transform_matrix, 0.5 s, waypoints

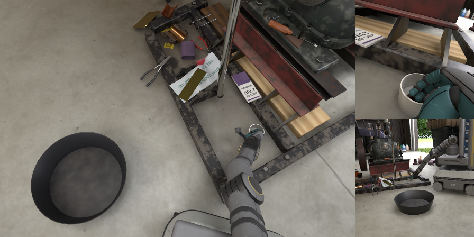R 645 -28 30, 43 31 -85, 59 -81 0, 40, tips 13 13 105, 18 65 105, 4 65 104. Camera 90 177 1084, 46 10 -88, 26 -97 2
matrix: 0.681 0.591 0.433 0.645 0.502 -0.807 0.313 -0.028 0.534 0.004 -0.846 0.030; gripper: 0.040; thumb: 0.013 0.013 0.105; index: 0.018 0.065 0.105; middle: 0.004 0.065 0.104

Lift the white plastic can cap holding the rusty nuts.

matrix: 0.688 0.588 0.425 0.644 0.500 -0.809 0.310 -0.028 0.526 0.000 -0.850 0.027; gripper: 0.030; thumb: 0.013 0.021 0.105; index: 0.018 0.058 0.105; middle: 0.003 0.068 0.105
